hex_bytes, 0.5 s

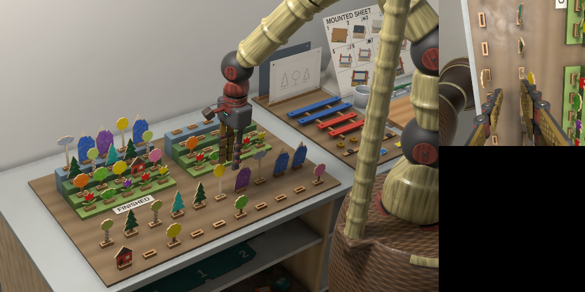R 70 993 1462, -1 100 0, -57 -1 82, 30. Base. Camera 1155, 2 55 84, 100 -4 0

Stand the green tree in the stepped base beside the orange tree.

82B514A8B8047F67D0C5C800800800
